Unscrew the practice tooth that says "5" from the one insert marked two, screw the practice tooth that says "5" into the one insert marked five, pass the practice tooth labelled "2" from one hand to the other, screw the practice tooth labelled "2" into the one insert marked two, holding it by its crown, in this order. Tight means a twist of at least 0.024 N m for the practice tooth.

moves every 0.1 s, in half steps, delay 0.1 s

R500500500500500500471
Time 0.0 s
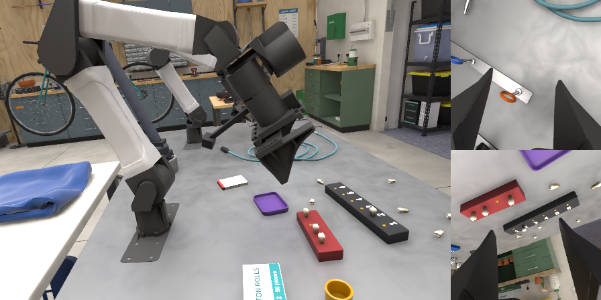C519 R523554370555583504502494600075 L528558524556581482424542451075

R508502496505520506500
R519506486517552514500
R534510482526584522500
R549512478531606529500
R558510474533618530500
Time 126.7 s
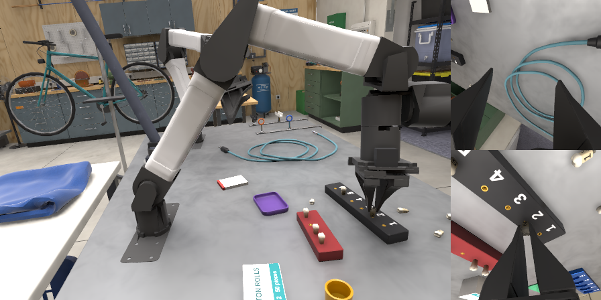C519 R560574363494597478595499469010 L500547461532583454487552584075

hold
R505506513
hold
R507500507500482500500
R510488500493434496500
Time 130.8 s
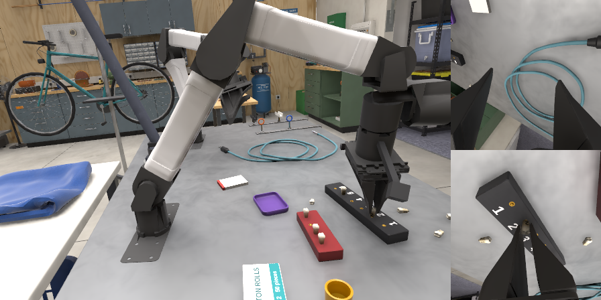C519 R563573362512596524402508517010 L500547461532583454487552584075

R508480491510678492500
R507480500508676491500
R505480503508676491500
R503480502508676491500
R499488502507678493500
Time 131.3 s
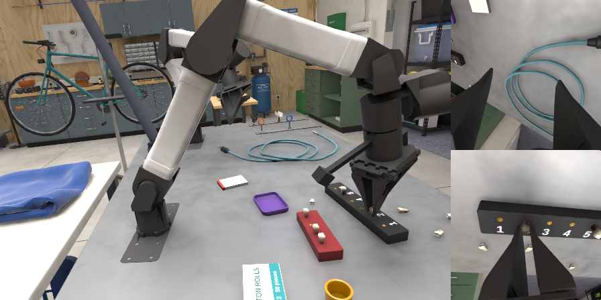C519 R562573361526596511447504585010 L500547461532583454487552584075

R496500502504678498500
R493506503503680502500
R492508504503680502500
R489506505503680502500
R489506505503678502500
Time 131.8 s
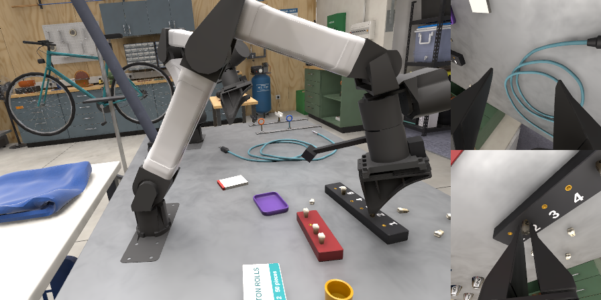C519 R561574361524596486549500587010 L500547461532583454487552584075

R489506505502678504500
R489506505502678504500
R489506509504676505500
R490506518507676507500
R494506520510652507500
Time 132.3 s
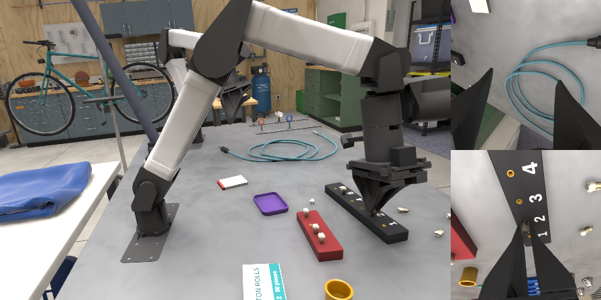C519 R560574362504597476599498510010 L500547461532583454487552584075

R500506517508612506500
R503506517509570504514
R504506515508540503500
hold
hold
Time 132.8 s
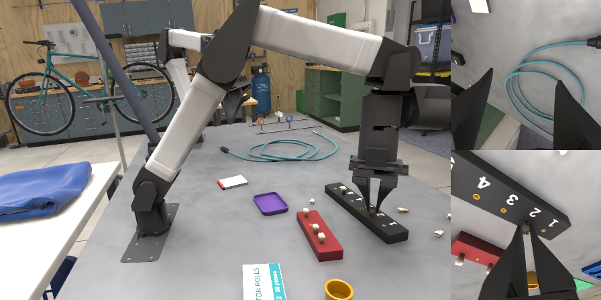C519 R560574363491598480590499457010 L500547461532583454487552584075

hold
hold
hold
hold
R505500506500476500500
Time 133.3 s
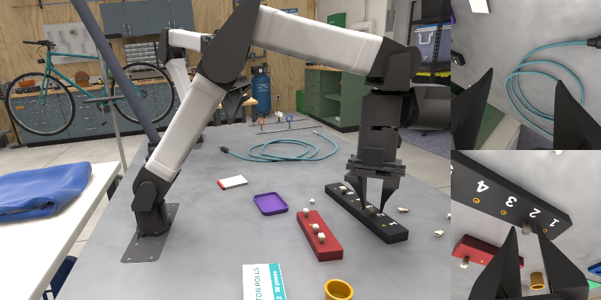C519 R560574363491598481589500454024 L500547461532583454487552584075

R511488498492432494500
R515482496488386489500
R519482501487352487500
R515482503488334485500
R518478502486324485500
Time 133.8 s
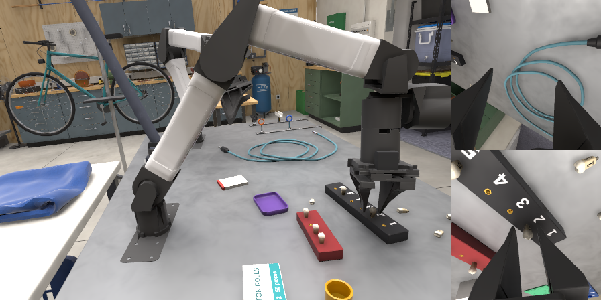C519 R560575364502598479600498503024 L500547461532583454487552584075

R519476496486322485500
R518478488486322485500
R516478487487322487500
R512480489487322487500
R513480492487320487500
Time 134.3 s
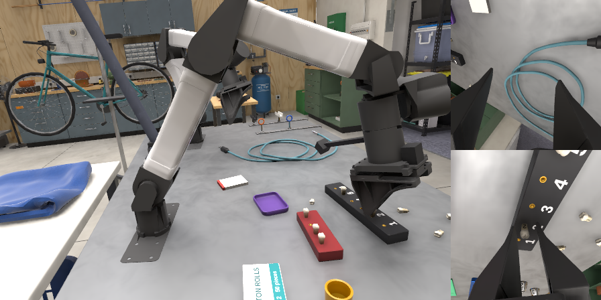C519 R561574362523596486555499583024 L500547461532583454487552584075

R513480495489320488500
R512488496492320490500
R508500498496322495500
R504506501497322498500
R502506504498322499500
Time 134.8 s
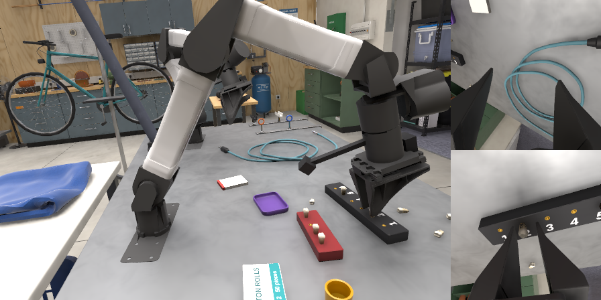C519 R561574361528596508462503593024 L500547461532583454487552584075

R501506506498322499500
R503508507501324498500
R498510506500326500500
R494512508502328501500
R498510503499350502500
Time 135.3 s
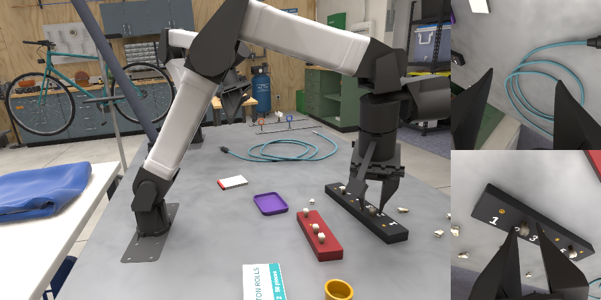C519 R562574361512596524403507523024 L500547461532583454487552584075

R500510493495390504500
R501508488495430504500
R500508486
R500508486495480504500
hold
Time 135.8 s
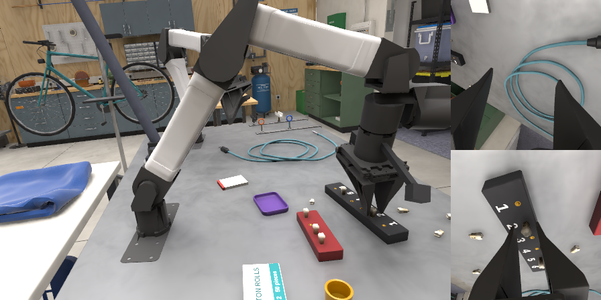C519 R562574362501597525403507477024 L500547461532583454487552584075

hold
hold
R500508486495498504485
hold
hold
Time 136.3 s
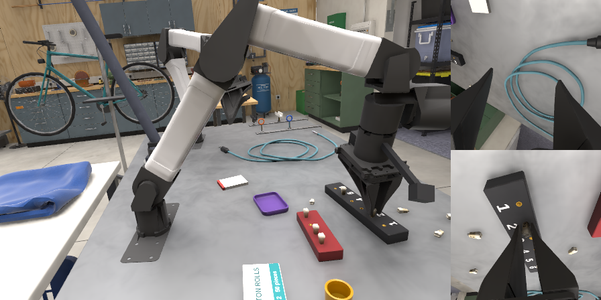C519 R562574362501597525403507475010 L500547461532583454487552584075

R501508488497498505497
hold
hold
R504500491500524500500 L507498500
R511486498507570493500
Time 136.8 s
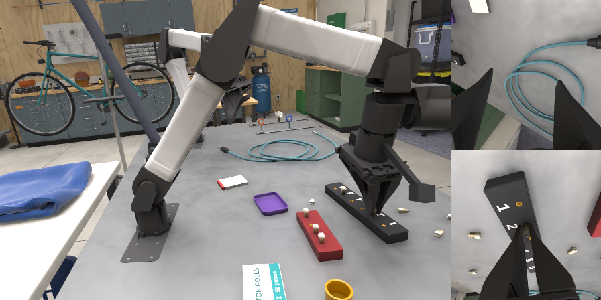C519 R562574362500597525403507475010 L500547461532583454487552584075

R514478497511616491500
R512478489510650490500
R510478490508666488500
R511478498510672490500
R511480502510674490500
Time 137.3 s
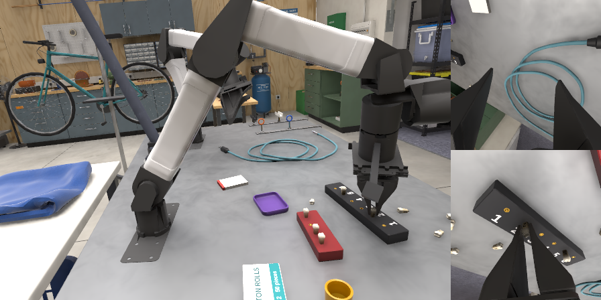C519 R562574361518596521410507543010 L500547461532583454487552584075

R508480503511676491500
R507480500510678490500
R504480501510678490500
R502488501507678493500
R499500502506678499500
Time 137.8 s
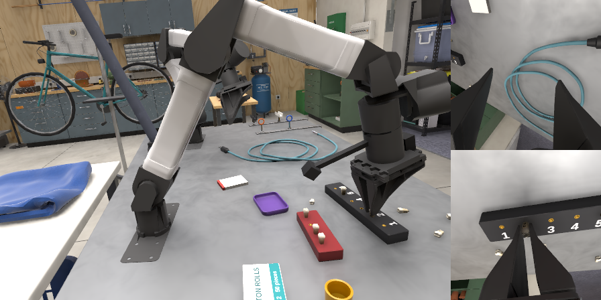C519 R561574361529596504474503597010 L500547461532583454487552584075

R498506503503678502500
R495506504503678502500
R495506504503678502500
R492504504501678503500
R492504504501678503500
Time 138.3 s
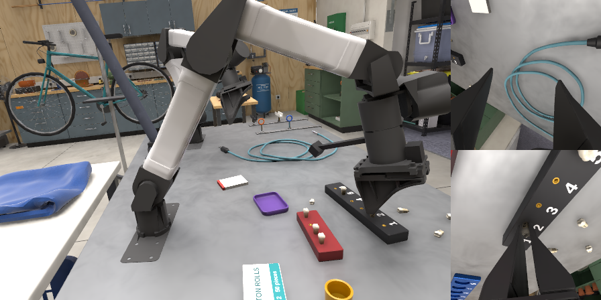C519 R560574362519596482572499570010 L500547461532583454487552584075

R491504506499678504500
R492504509501678506500
R493504517505676506500
R496504519508654506500
R502504518507614504505
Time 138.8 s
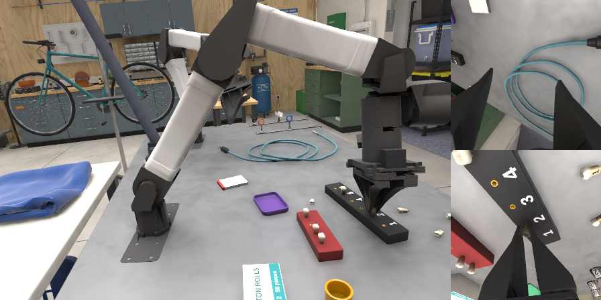C519 R560575363497597477599499484011 L500547461532583454487552584075

R504506515508574503513
hold
hold
hold
R504500505500482500500
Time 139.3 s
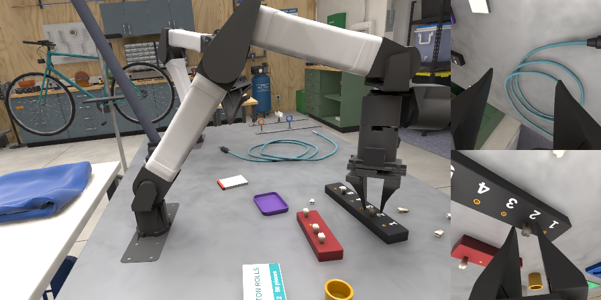C519 R560574364491598481590499456024 L500547461532583454487552584075

R509488494493432496500
R511482488488386492500
R514480483489354488500
R512480479487336487500
R515474479486328485500
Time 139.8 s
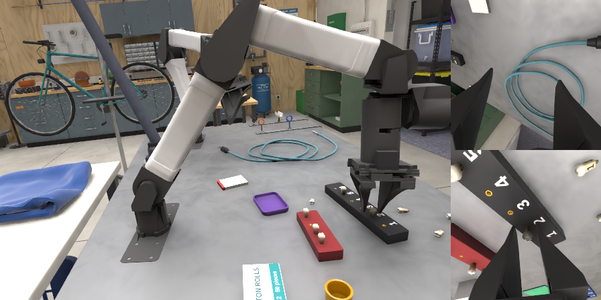C519 R560575363502598478600499504024 L500547461532583454487552584075

R519472479486324485500
R518476484486324485500
R515480488489346488500
R507484493494388491500
R503484495498428492500
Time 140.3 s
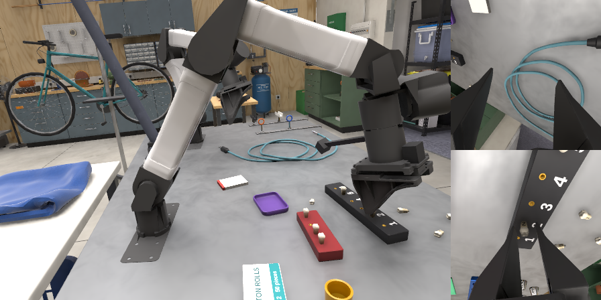C519 R561574361521596483565499576024 L500547461532583454487552584075

hold
hold
hold
hold
hold
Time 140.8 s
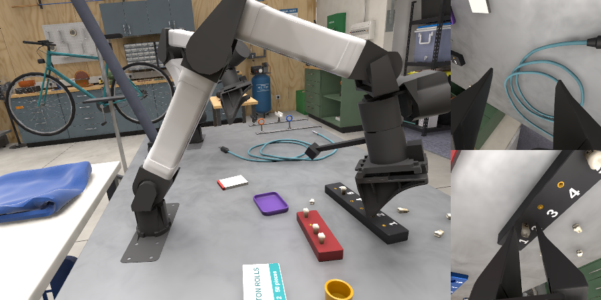C519 R561574361525596488546499589024 L500547461532583454487552584075

R491446503503496495500
R480412508503496495540
R465388512503488478540
R453374516503480461540
R425380521503474449521
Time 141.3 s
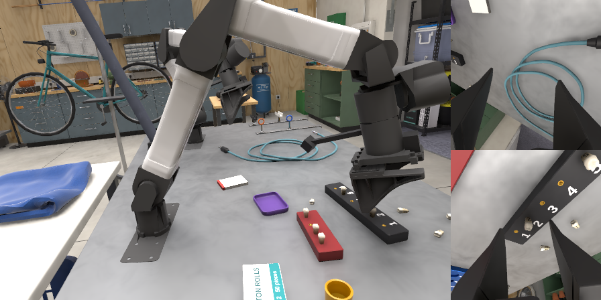C519 R558565362530595489544497590064 L500547461532583454487552584075

R394406525504472452500
R392434521504474459500
R402452516503478468500
R431466509502484475500
R461476505502490482500
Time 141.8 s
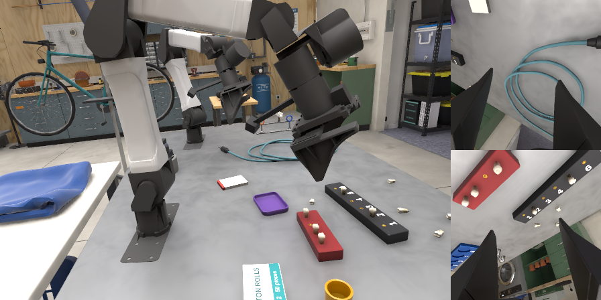C519 R536550365551586494531488594075 L500547461532583454487552584075

R484488502
hold
hold
hold
hold
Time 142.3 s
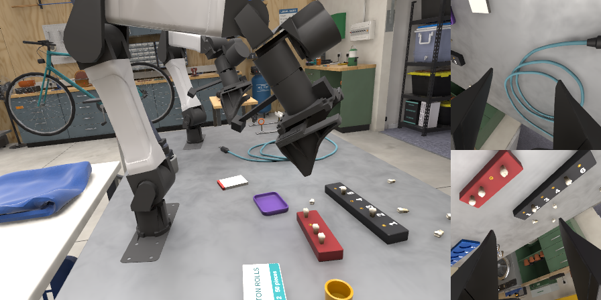C519 R534549365554584495529487595075 L500547461532583454487552584075

R500500500
hold
hold
hold
hold
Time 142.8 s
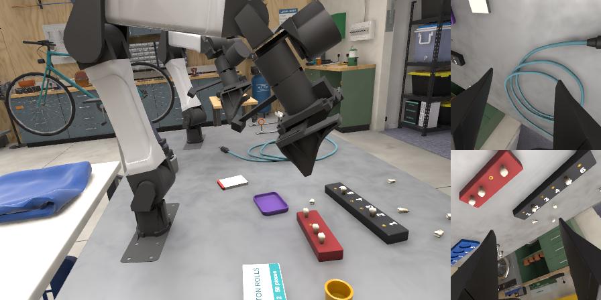C519 R534549365554584495529487595075 L500547461532583454487552584075

hold
hold
hold
hold
hold
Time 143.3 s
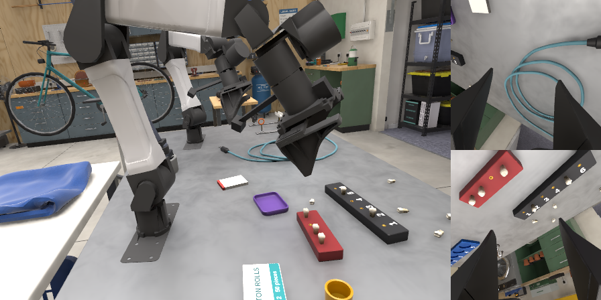C519 R534549365554584495529487595075 L500547461532583454487552584075

done
